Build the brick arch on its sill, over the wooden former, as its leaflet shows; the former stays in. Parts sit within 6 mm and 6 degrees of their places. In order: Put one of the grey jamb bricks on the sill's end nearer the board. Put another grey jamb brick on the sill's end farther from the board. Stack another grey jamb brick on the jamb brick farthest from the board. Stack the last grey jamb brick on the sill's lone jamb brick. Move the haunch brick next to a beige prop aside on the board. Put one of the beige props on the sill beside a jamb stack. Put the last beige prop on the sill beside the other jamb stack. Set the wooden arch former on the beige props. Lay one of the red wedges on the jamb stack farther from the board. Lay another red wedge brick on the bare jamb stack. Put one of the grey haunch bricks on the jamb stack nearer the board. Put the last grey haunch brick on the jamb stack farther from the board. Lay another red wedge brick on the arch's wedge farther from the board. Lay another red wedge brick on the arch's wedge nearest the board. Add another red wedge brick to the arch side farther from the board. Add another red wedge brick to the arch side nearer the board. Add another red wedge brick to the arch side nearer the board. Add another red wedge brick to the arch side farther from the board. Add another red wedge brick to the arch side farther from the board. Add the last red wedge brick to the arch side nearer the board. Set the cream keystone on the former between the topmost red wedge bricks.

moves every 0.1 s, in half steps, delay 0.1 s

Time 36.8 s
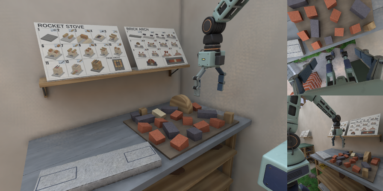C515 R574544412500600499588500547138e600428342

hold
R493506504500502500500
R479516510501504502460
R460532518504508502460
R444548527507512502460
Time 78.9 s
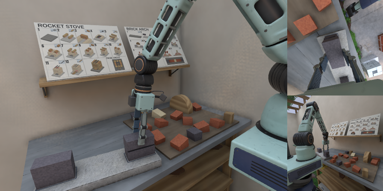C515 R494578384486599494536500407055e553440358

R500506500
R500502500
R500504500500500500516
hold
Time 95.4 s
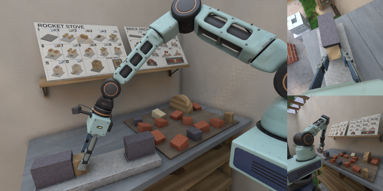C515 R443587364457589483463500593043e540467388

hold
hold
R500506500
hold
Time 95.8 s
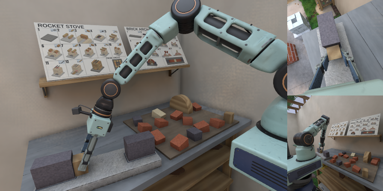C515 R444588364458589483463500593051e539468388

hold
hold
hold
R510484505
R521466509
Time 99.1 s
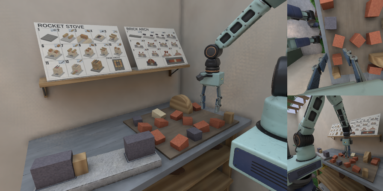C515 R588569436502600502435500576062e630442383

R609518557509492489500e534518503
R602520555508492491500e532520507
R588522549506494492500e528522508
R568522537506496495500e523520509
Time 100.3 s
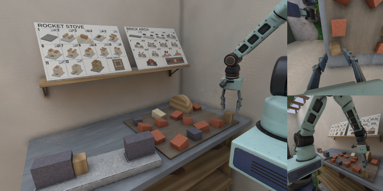C515 R624579454511599511429500570062e643452386

R495540507501502502500
R497550505
R498548501
R500536500
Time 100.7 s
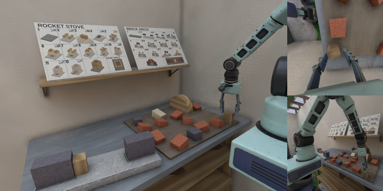C515 R624587455510599511429499571062e644455390

R500522500
hold
R499502498
hold
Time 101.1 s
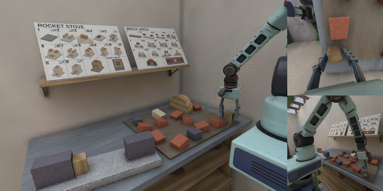C515 R624592455510599511429499571062e644458393

R500500500500500500472
hold
hold
hold
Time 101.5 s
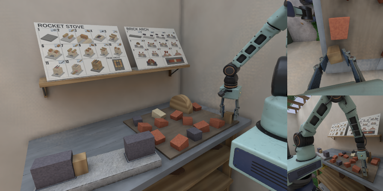C515 R624592455510599512429499571049e644458393

hold
hold
hold
hold
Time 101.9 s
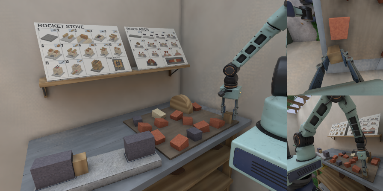C515 R624592455510599512429499571043e644458393

R500480500
R499458498
R491444492500502500500
R480440483e492466462
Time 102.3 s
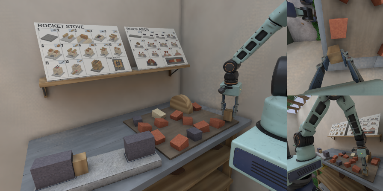C515 R623586455510599512429499571043e643455391

R455438465498502501500
R434442446500504503500
R416450435501506504500
R409458430498506504500
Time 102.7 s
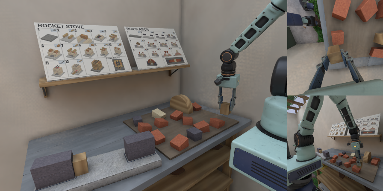C515 R609571444509599513432497573043e634442379

R408466428498506504500
R405470428498508504500e446464461
R402472428498508504500e449470465
R401474429498508504500e446472464
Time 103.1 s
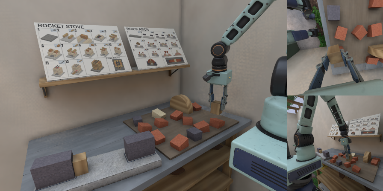C515 R589564429508599512436496577043e621433369

R399476431498508504500
R397478430498508504500
R398480435497508505500
R393482436497508505500
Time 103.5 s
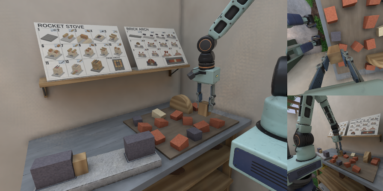C515 R569559415507599512440495580043e610429363

R391482440498508504500
R390484441498508504500
R387486444497508505500
R385486445497508505500
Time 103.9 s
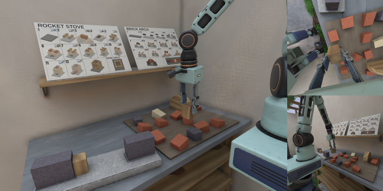C515 R546556402506599511445494584043e601428362

R386488449497508503500
R385490451497508503500
R383492452497508503500
R383494452498508504500e426536552
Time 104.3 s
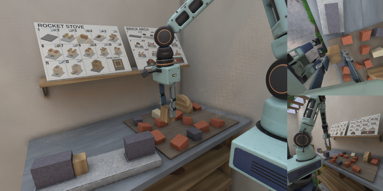C515 R521553391506599508451496587043e591432374

R386500455498510504500
R386504458497510503500
R383508458498508501500
R384516459498508501500
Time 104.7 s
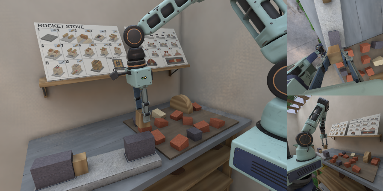C515 R493554380507600506458498591043e566444385

R394530464497508500500
R403542472499506498500
R428558483500504497500
R455568493502504496500e440562504
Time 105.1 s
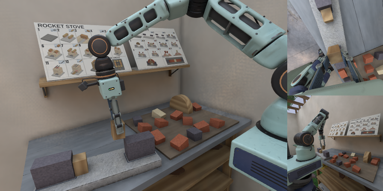C515 R473561374510599504462500593043e549455385

R480572504502502496500
R498568510500502497500
R508552509502500499500
R508534506502500499500
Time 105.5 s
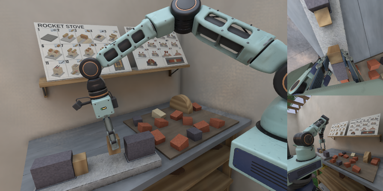C515 R470578375514599505464500593043e538468386

R507520505
R504512502
hold
R501500502
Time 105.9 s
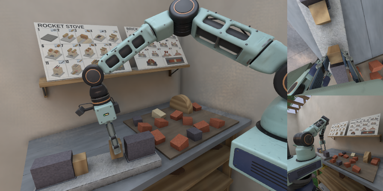C515 R471581375515599505464500593043e537469387

hold
R500500500
R502502499
R508510501499498498500
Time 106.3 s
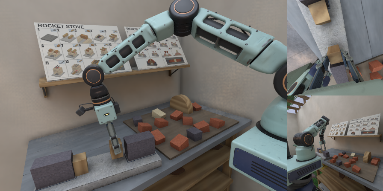C515 R471581376515599505464500593043e537469387

R517518501499498496500
R514520501
R508518501
R503512500
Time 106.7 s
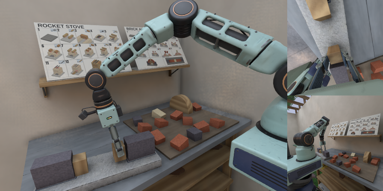C515 R474585376517598505464501593043e537470388

R500508500
R498504501
R500502500500500500516
hold
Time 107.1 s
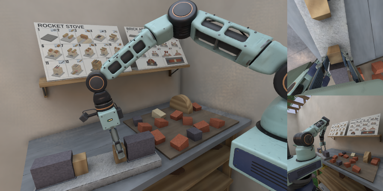C515 R474586376517598505464501593044e536471388

R500500500
hold
hold
hold
R500482500
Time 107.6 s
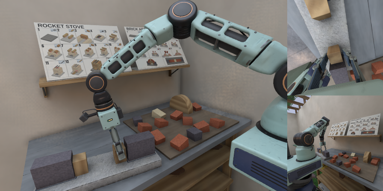C515 R474586376517598505464501593059e536471388

R500460500
R502444499
R501438502e521472500
R502438512500504503500e527472504
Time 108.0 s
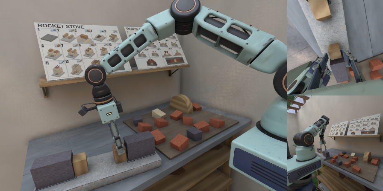C515 R474579376516599505463501593059e539467387

R508440525500506503508e534470506
R524446547498512504500
R541454570498518507500
R557464586498524507500
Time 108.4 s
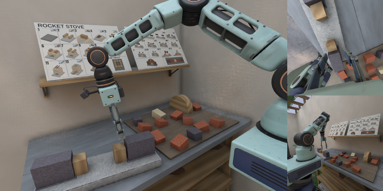C515 R478565384513599504470500595067e551458390

R563472593496526508500
R564480595498528510500
R567484598501530510500e578474521
R569488597501530510500
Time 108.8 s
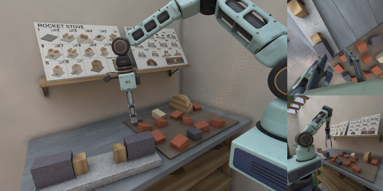C515 R490559401507600500487501599067e564451393

R569492597501530510500
R567492595501528510500
R569494597501530510500
R567496595501530510500
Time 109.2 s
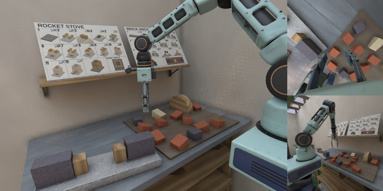C515 R505557422499600500510500600067e580447396

R570496598503532510500e554498512
R570496598505530509500
R567498595505530509500
R569500597505530509500
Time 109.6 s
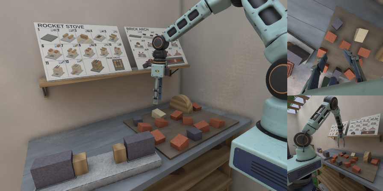C515 R520556443491600503533500595067e592446398

R567500598506530510500
R569500597506530510500
R569500597506530508500e537518519
R566502596506530508500
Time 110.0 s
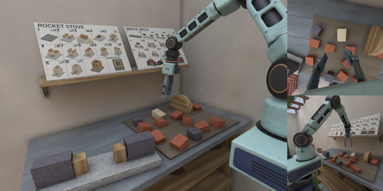C515 R537556467484598510556501583067e603450402

R566506596506528508500
R566506596508528506500
R566506596508526506500
R564510595508524506500
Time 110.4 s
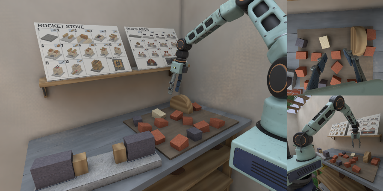C515 R550557486482597517571501570067e607454406

R562514592508524504500
R550516578507520502500
R536518558504514502500
R522516539504508502500
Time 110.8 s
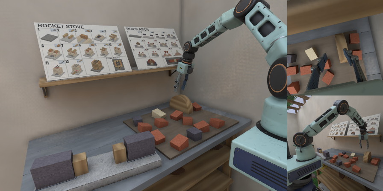C515 R563560505483596524582501557067e609463413

R512514524503504500500
R506512513
R504510507
hold
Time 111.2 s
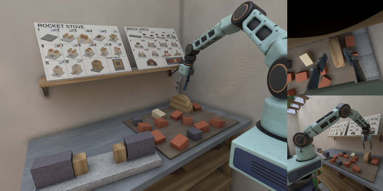C515 R567564512483595526584501554067e609468416

hold
hold
hold
R497522503
R494546505
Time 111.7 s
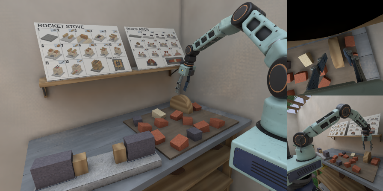C515 R567564512483595526584500554067e609469417

R495558504e504530517
R498556501e507528515
R501540502e502518509
R500526500
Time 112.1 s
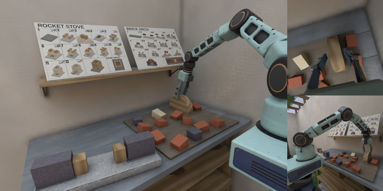C515 R567575513483595526584501554067e610474419

hold
R500504500
hold
R500500500500500500473
hold
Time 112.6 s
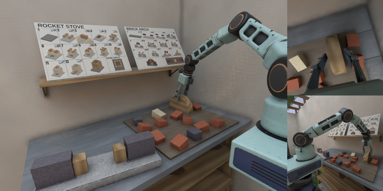C515 R567579513483595526584500554067e609475420

hold
hold
hold
hold
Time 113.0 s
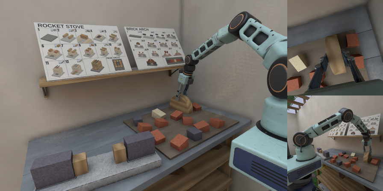C515 R567579513483595526584500554049e609475420

hold
hold
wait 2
R500482500
R499462498
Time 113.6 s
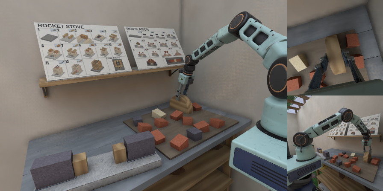C515 R567578513483595526584500554049e609475420

R497442490503498500500
R492436475503496500500
R474438451501492502500
R458446428501486502500
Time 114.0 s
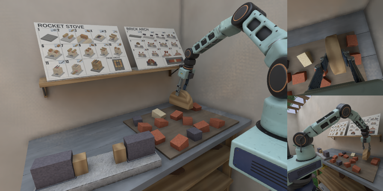C515 R564565507482595526582500557049e610465414

R444456412501482502500
R438462405500478500500
R436468405497476500500
R431472406497474500500e496464464
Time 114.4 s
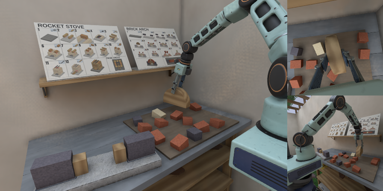C515 R550557487477594524572500569049e609451403

R431476406500474500500e494470465
R431478406500474500500
R430480405499472498500
R430480405499472498500
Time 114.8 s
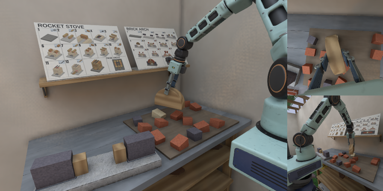C515 R535553467473594520557499582049e606445395

R427482404500470500500
R427482404498470501500
R429484403497472500500
R430486405499472498500e480490488
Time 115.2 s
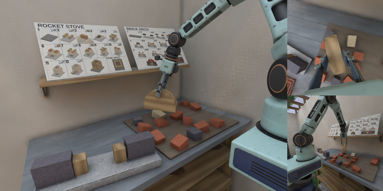C515 R521549448470594514540499592049e603441391

R428486406500470500500
R430486408500470500500
R430488408500472500500
R427488404500472500500
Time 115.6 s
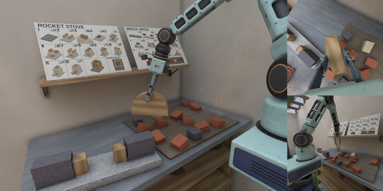C515 R505547428469595507519499598049e598439388

R427488404500472500500
R427488407498472501500
R427490407498472501500e459514514
R427492404500472500500e453516513
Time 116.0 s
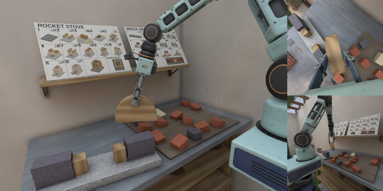C515 R487545404469595499495499600049e587440388

R427494404500472500500e446516507
R428494406498474501500e442518502
R428498409498476501500
R432502413498478501500
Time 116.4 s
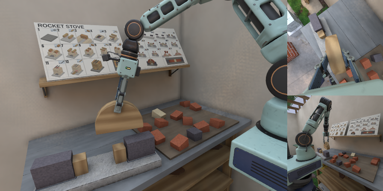C515 R473544386470595494477499597049e577443389

R442504426498482501500
R459506445500486503500
R472508464500492503500
R483510477498496501500
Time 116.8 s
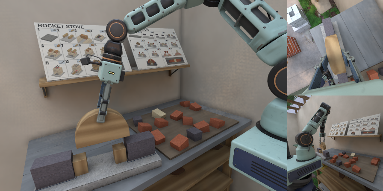C515 R461546372471595490465499594049e564447388

R491508489
R496506495500498500500
hold
hold
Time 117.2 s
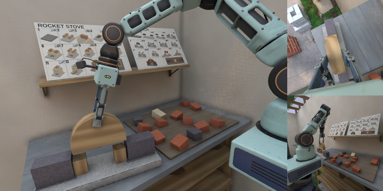C515 R459549369471595489463500593049e561449388

hold
R500498500
hold
R498504501
R494516502498502501500
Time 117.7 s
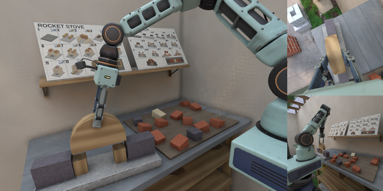C515 R459549369471595489463500593049e561449388

R494526502
R498528501
R500522500
R500514500
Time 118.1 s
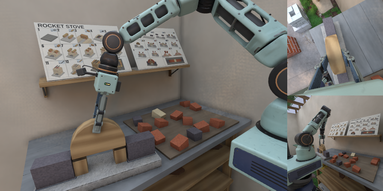C515 R458555370471595488464500593049e558452389

R501510502
R501506502
R500502500
hold
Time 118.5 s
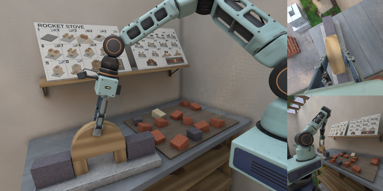C515 R458557370471595488464500593049e557453390

R500502500500500500516
hold
hold
hold
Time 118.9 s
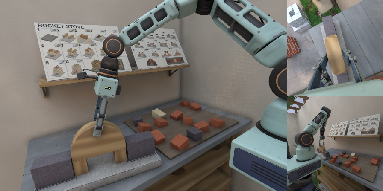C515 R458557370471595488464501593063e557453390

hold
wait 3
R510484502
R519466507
R527452511
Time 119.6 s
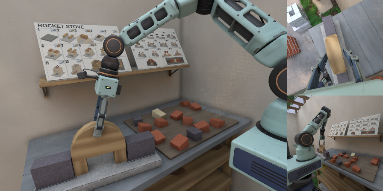C515 R459556370471595488464501593065e558452389

R533446514e544476499
R542450525500502497500e552474500
R554462539500506497508e557474499
R567476561500512497500
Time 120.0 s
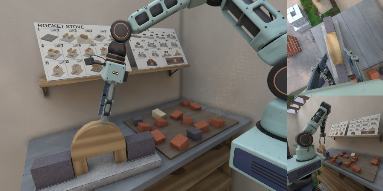C515 R467544375471595489465500594065e572444388

R580490579500518497500
R584502586500522497500
R585508591500524497500
R583514589500526494500e557490496
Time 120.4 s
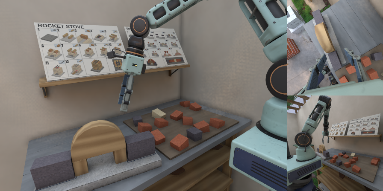C515 R485542392470595494479500598073e587439386

R583516589500526494500e550494497
R582518591502526496500e543494495
R582520591502528496500
R582522591499530496500
